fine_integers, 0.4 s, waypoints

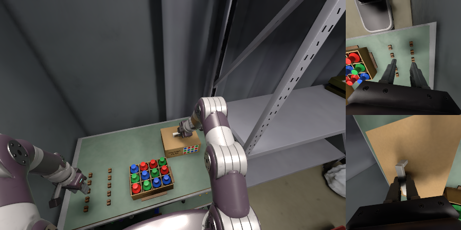R 604 -218 141, 46 19 -87, -88 3 -47, 18. L 357 310 202, 1 0 -100, 33 95 0, 38. Base. Camera 23 -20 882, 70 -18 -69, -25 -97 0
60361,-21824,14145,-18909,18506,-2762,1795,35673,30979,20212,5189,30898,43,3783,0,0,0

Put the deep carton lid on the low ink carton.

60341,-21753,16148,-18915,18512,-2754,1192,35679,30976,20208,5189,30898,38,3783,8,-1,-1
